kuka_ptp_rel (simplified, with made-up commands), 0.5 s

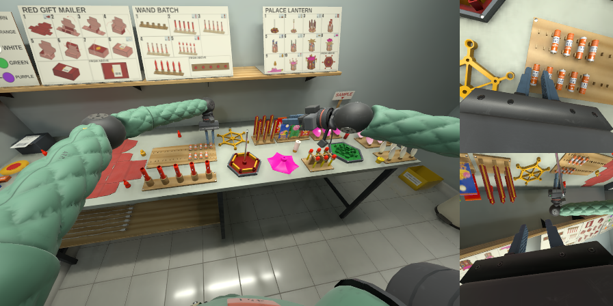R joints 121 87 -122 138 53 -30 42, 649 -330 303, 78 46 -42, -51 86 0, 36. L joints 84 13 -98 59 108 -96 46, 886 -9 49, -42 0 -91, 1 100 0, 21. Torso joints 625. Base. Camera 146 -17 612, 74 -11 -67, -15 -99 0

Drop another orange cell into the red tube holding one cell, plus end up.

R: PTP_REL {A1 -0.02, A2 -0.04, A3 -0.02, A4 -0.05, A5 0.00, A6 0.03, A7 0.01}
L: PTP_REL {A1 -1.29, A2 -0.39, A3 0.03, A4 -1.09, A5 -0.78, A6 0.70, A7 -0.27}
